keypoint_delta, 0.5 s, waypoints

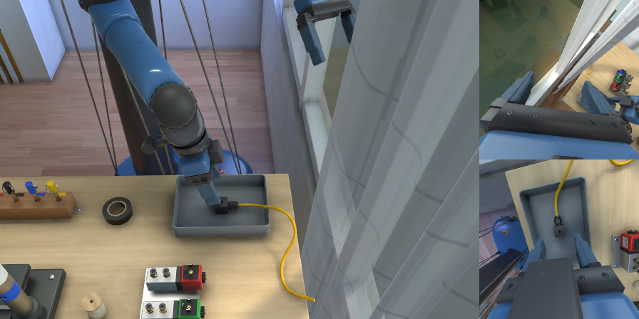R -48 658 532, 26 97 1, 3 0 -100, 58. L 198 443 697, 34 67 -66, -84 -9 -53, 94. Camera 743, 1 73 68, 100 -1 0

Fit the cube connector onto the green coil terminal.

R516561499 L500500500
